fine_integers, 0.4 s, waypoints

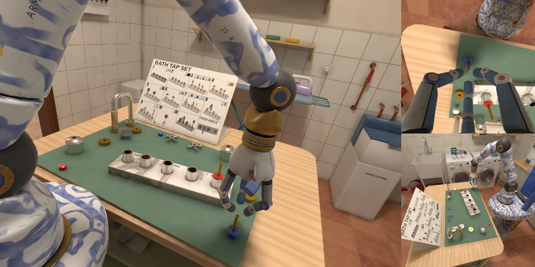R 331 -298 106, 0 0 -100, 32 95 0, 21, tips 0 -19 146, 16 10 146, -16 9 146. Base. Camera -48 -334 440, 84 33 -44, 42 -90 13
33136,-29780,10648,-5087,-30989,-3,2143,0,-1860,14620,1631,976,14646,-1607,925,14620,0,0,0

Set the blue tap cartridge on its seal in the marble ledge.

33016,-29888,6000,-5143,-30992,77,2148,0,-1827,14623,1576,922,14654,-1606,943,14636,2,-2,-1
